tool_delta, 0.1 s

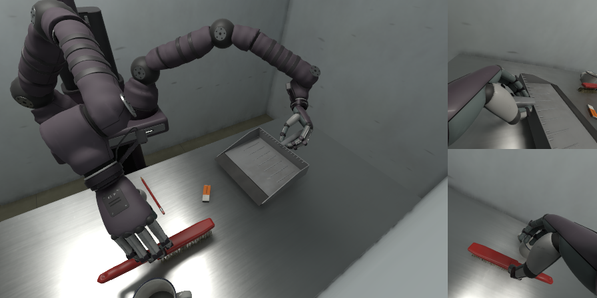R -116 457 236, 24 96 10, 53 -5 -84, 61, tips 15 4 140, 21 80 141, 4 80 141, -12 81 136, -27 84 121. L 252 524 615, -58 61 -54, -63 8 77, 16, tips 15 -27 139, 21 -58 140, 4 -58 140, -12 -52 135, -28 -52 120. Camera 608, 3 68 73, 100 -5 0

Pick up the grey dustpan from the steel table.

R500500500500500500501t500500500i500500500m500501501r500500500l500500500 L506499495500501500485t503470489i499518492m500512495r500499500l500500500
